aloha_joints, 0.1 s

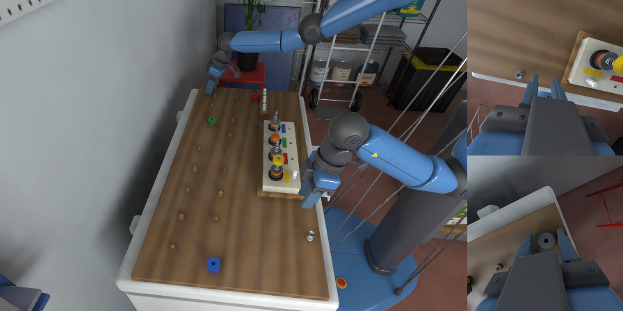R joints 15 47 33 1 -60 -2, 729 -391 36, 33 -8 -94, -23 -97 0, 49. L joints 4 -10 130 0 -110 0, 384 234 100, 17 1 -99, 6 -100 0, 28. Torso joints 745. Base. Camera 541 684 654, 5 -72 -69, -100 -10 2
[0.062, -0.178, 2.266, 0.003, -1.917, 0.003, 0.30, 0.267, 0.822, 0.570, 0.013, -1.050, -0.037, 0.52, 0.745, 0.000, 0.000, 0.000]

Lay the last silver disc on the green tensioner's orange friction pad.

[0.062, -0.178, 2.266, 0.003, -1.917, 0.003, 0.30, 0.268, 0.824, 0.561, 0.013, -1.043, -0.038, 0.52, 0.745, 0.000, 0.000, 0.000]
